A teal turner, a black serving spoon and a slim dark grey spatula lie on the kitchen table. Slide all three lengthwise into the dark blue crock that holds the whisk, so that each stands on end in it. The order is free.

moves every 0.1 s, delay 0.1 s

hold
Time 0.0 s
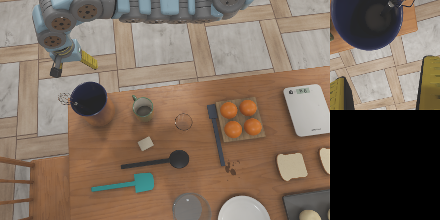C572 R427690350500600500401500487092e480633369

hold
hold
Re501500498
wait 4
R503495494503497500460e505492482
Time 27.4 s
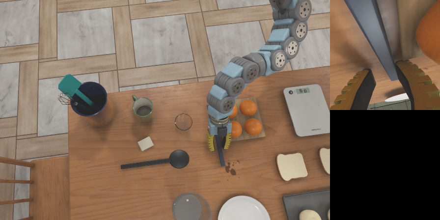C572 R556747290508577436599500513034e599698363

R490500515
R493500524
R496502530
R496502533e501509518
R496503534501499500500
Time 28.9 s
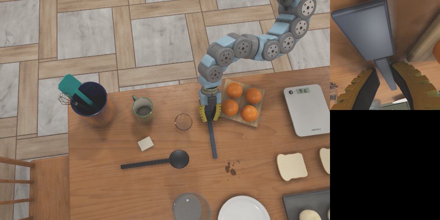C572 R549747320509577436599499513015e598704378

hold
hold
R500502500500500500495
hold
hold
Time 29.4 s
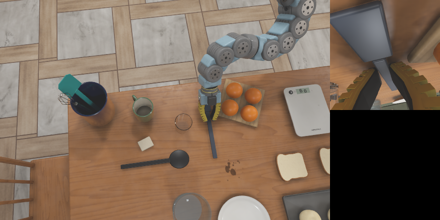C572 R549747320509577436599500513015e598704378

R497502498
R494503497500500500513
R495503497
hold
hold
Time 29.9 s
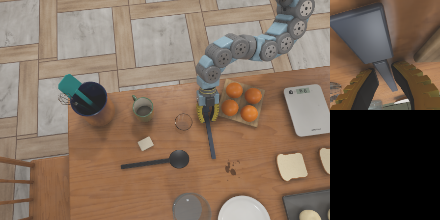C572 R547748319509577436599500513026e596704377

R500501500
R500500503
R499500508
R499501510
R499501509
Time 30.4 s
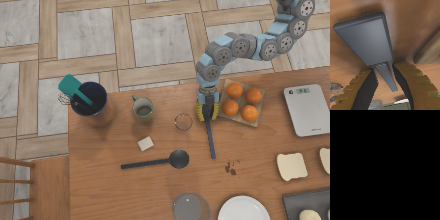C572 R547747321509577436599500513027e596704378

R499501507
hold
hold
R499501501501500500482
hold
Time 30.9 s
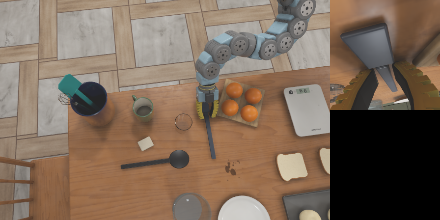C572 R547747323509576436599500514027e596704379

hold
R500501501500501500500
hold
hold
R500493499500500501495
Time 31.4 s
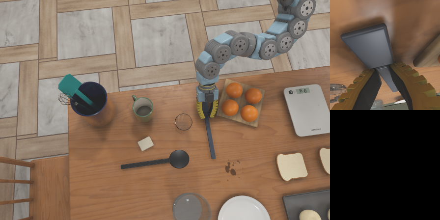C572 R547747323508577436599500513015e596704379

R499482496499500503504
R496468490497500507500
R492460485496501510500
R487456480495501513500
R481455476494500515500e495491491
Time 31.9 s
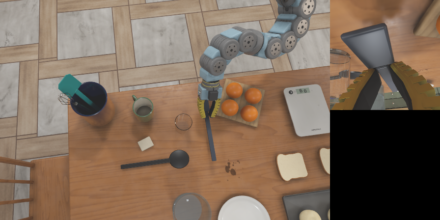C572 R544732319498575433598513512015e598700377

R475459475495499514500
R470463476497499513500
R464466478498499513500
R459471481500499512500
R454475486502499512500
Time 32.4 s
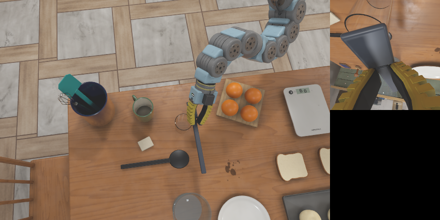C572 R525710305480569430591539513015e585692368

R451478490503498512500
R450481494505498512500
R448482498507498513500
R448480501510498514500
R449478505512497516500
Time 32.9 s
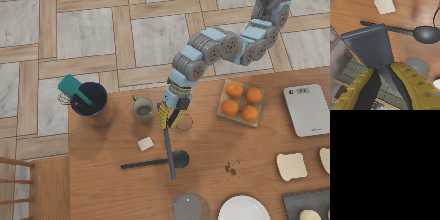C572 R500701302469571437580555522015e567686364

R452475507514496517500
R455473509516496518500
R459470511518495519500
R463469515520494518500
R468471518521493517500
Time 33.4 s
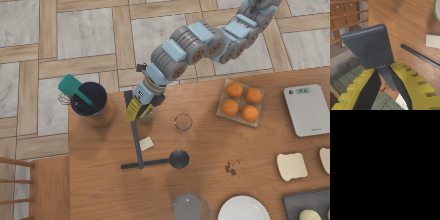C572 R475686307449574455556567548015e547675361

R471471519521493516500
R477475520521494513500
R481477519519495510500
R487484515515497508500
R492491510511498505500
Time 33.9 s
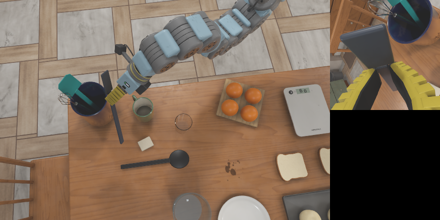C572 R462672318435572476533555577015e537664360

R496496505
hold
hold
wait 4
R500499500
hold
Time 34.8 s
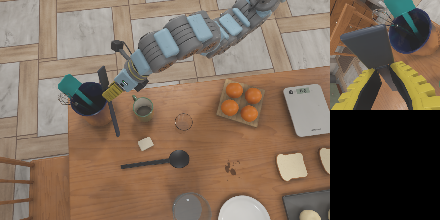C572 R460671320434572481531550581015e536662360

hold
hold
R497497504504499502500
R493493508509497504500
R489488513513496505500
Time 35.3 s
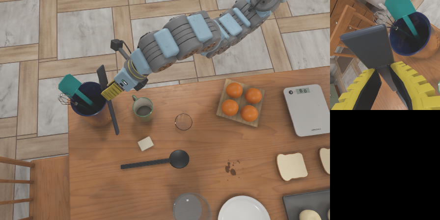C572 R459670321432572483529547583015e536661360

R487485517517496506500
R484484518521495508500
R483485516522493510500
R483488511521492511500
R484495506519492511500
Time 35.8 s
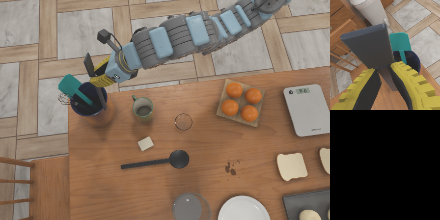C572 R450662330423563501512514598015e533656359

R489507501514493509500
R495522499508495506500
R498536499504497504500
R501544499
R502548500
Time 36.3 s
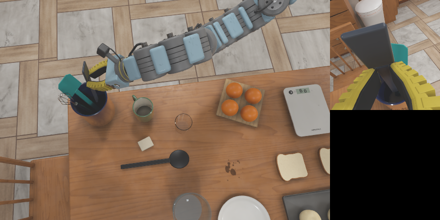C572 R446672330417555504504499600015e536664361

R502548501
R503545500
R503542499
R503535499
R502526499
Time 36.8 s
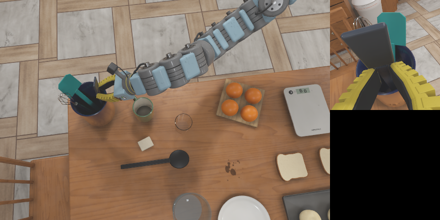C572 R447698330416555504504499600015e541681365

R502518500
R501511501
R500505500
hold
hold
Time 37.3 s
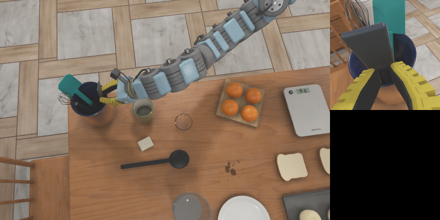C572 R447703330416555503504499600015e542684366

hold
R500500500500500500517
hold
hold
hold
hold
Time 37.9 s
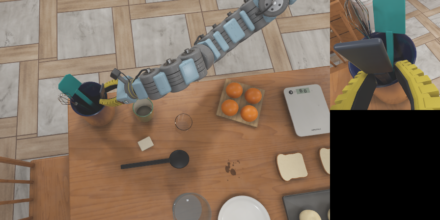C572 R447704330416555503504499600030e542684366

hold
R507494500
R516488499
R522483499501499500500
R525480498504498499497
R523484495510493498500
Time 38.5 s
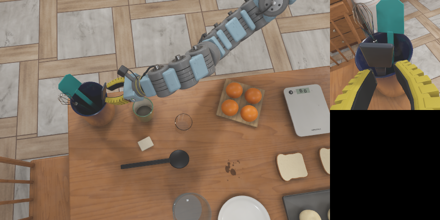C572 R457696330417555503502497600029e545683367

R519488489516487497500
R516497488520484496500
R514503484520482496500
R514507484520482496500
R514509482520482496500
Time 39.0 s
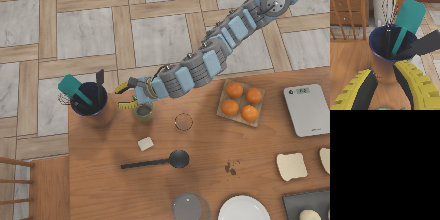C572 R466695322420560497471465589028e547680366

R514511482520481496500
R514512482520481496503
R515514481520481497500
R516514480519480497500
R516514481519480497500
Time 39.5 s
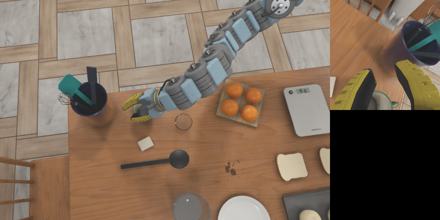C572 R473701313425566494443441557033e549679363

R515514481519481498504
R516516481518480498500
R516516482518480499500
R516515481519480500500
R516515481519480500500
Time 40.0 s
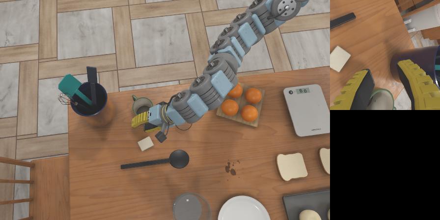C572 R482710301431572491428431502038e555678355

R515515483518480500500
R516515483518479500503
R516516483519480500500
R515515484518480501500
R516513483517479501500
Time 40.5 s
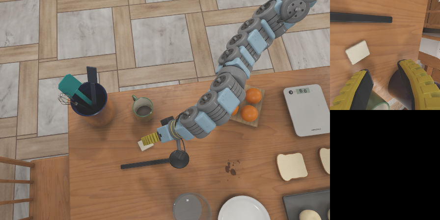C572 R491719291434575491438439451042e561678346

R515515485518479501500
R515515484518479502500
R514515486518479502500
R513515488518479502500
R512515488518480502500
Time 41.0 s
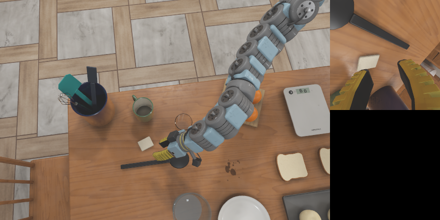C572 R498727284436576491464460416042e568678340

R511516489518480502500
R510515489517479502500
R508516494516480502500
R505514495514482502500
R502511497511487501500
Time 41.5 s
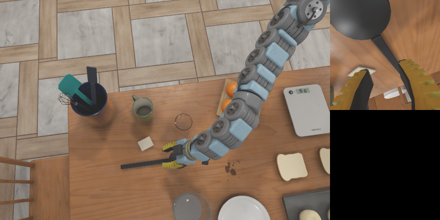C572 R503737278436577492505494400042e575678331

R502507498507492501500
R501504499503496501500
hold
hold
R497509499500499499500
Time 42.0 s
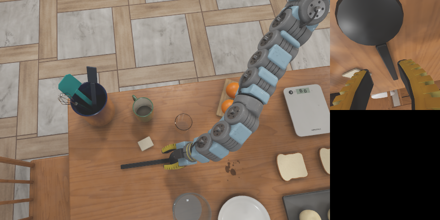C572 R503739278436576492512500401042e576678330

R495517497500498499500
R496517497
R498515498499499500487
R500510499
R500505501
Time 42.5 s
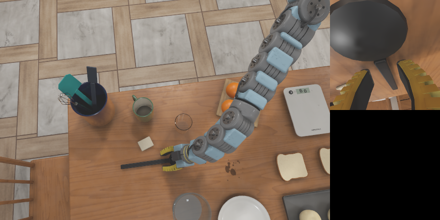C572 R502747277436577491514500401030e574678327

hold
R500501500500500500480
hold
hold
R500500500500500499494
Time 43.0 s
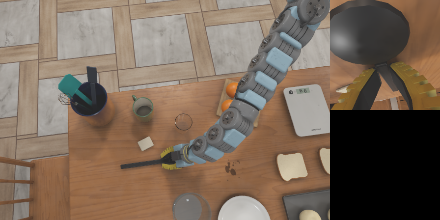C572 R502747277436577490514500401016e574678326

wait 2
R500501501
hold
R500501501500500500505
R500499501
R500491500499502500500
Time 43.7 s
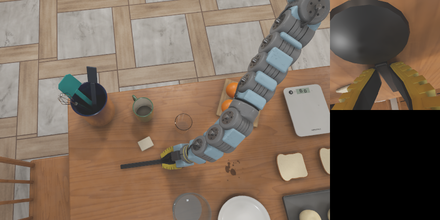C572 R502747277437577490514499401015e574677327

R498480499498505501500
R494469498494512501500
R491461498490518500500
R489459497488521501500
R487462500487524501500
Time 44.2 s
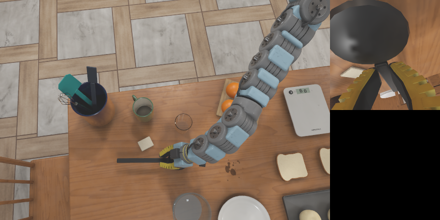C572 R499732276435576494494487401015e574671325

R485463500485524502500
R484462501484524502500
R484463503483523502500
R483463505483522502500
R483464508483522501500
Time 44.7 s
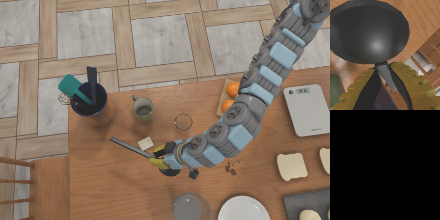C572 R491712277432573501454459421015e569660322

R482464508482522501500
R481464509481521501500
R482464511481520501500
R481465514481520501500
R479465515480519501500
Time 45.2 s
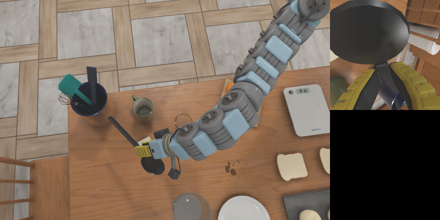C572 R482694282432573502432438459015e564653324

R478465517479518501500
R478468519479518501500
R477468521478517501500
R477471523478516500500
R476474526478515500500
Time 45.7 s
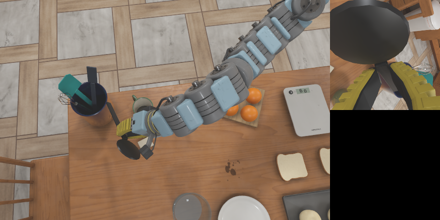C572 R471675292431572496428431512015e553647333

R476476526477514500500
R477478528478513500500e478496536
R480481526480511499500
R486487520485508499500
R490492514490506500500
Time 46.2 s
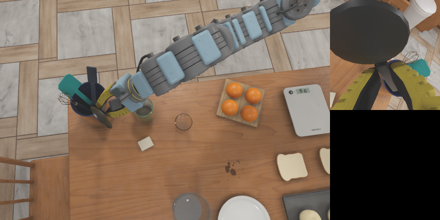C572 R459661307429569486437447557015e541645351

R495496506495503500500
R498499502
hold
hold
R497498505496502501500e494505509
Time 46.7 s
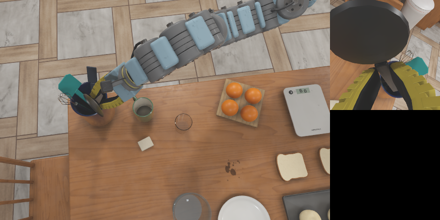C572 R456659310428567483440453565015e538644356

R493496512492504500500e485509518
R488495521488507499500
R485492527483509499500
R483496534480511499500
R484501535479511500500
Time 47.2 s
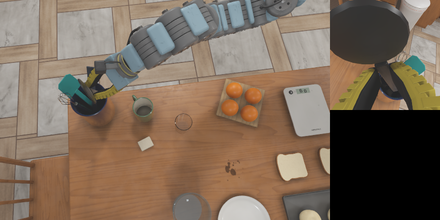C572 R452657319426564479448466578015e532648367

R487508532478511499500
R490514528479510499500
R494524519486507499500
R498531509493503500500
R501538503497501500500
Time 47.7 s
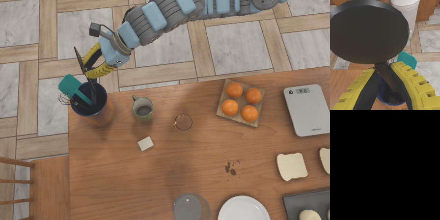C572 R445664335422555472466498594015e527661391

R502543502
R501545501
R502546501
R502544501
R502542501
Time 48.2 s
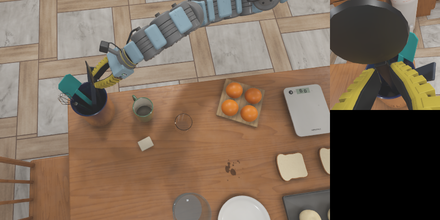C572 R446688335421555472466500594015e532676394

R502534501
R502522500
R501514500
R501511500
R500506500
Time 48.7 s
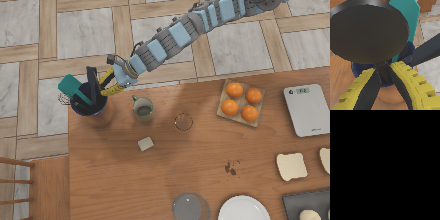C572 R447702336421555472466500594015e535682395

hold
hold
hold
R500501500500500500517
hold
hold
